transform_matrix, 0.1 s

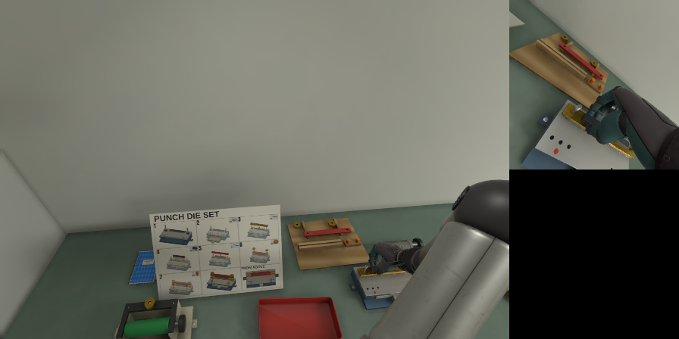R 436 -314 78, 0 0 -100, 100 2 0, 9, tips 15 34 124, 23 58 125, 6 57 126, -10 43 56, -22 42 51. Base. Camera 28 143 846, 79 -8 -61, -10 -100 0
matrix: -0.020 1.000 0.002 0.436 1.000 0.020 0.003 -0.314 0.003 0.002 -1.000 0.078; gripper: 0.009; thumb: 0.015 0.034 0.124; index: 0.023 0.058 0.125; middle: 0.006 0.057 0.126; ring: -0.010 0.043 0.056; little: -0.022 0.042 0.051
base: 0.000 0.000 0.000

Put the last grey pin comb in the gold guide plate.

matrix: -0.020 1.000 0.001 0.436 1.000 0.020 0.003 -0.315 0.003 0.001 -1.000 0.079; gripper: 0.000; thumb: 0.015 0.033 0.124; index: 0.023 0.059 0.125; middle: 0.006 0.058 0.126
